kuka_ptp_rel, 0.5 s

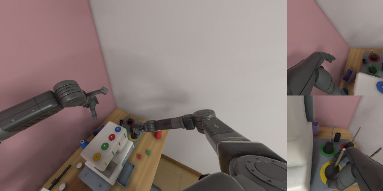R joints 53 36 -98 83 -151 21 -103, 462 -85 49, -10 37 -92, 97 25 0, 54, tips 15 12 125, 24 81 126, 6 82 126, -10 41 64, -21 39 58. L joints 82 36 -76 111 52 -90 71, 489 102 385, 0 0 -100, -100 0 0, 96, tips 15 12 123, 23 -106 124, 6 -106 125, -10 -40 66, -21 -39 59. Torso joints 396. Base. Camera 73 -29 778, 72 -26 -64, -33 -94 0

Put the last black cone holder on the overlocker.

R: PTP_REL {A1 6.39, A2 4.64, A3 -0.63, A4 10.57, A5 4.76, A6 6.31, A7 -0.62}
R: SET_ring({ring_x 0.1, ring_y -0.5, ring_z 1.4})
R: SET_little({little_x -0.5, little_y -0.8, little_z 1.3})
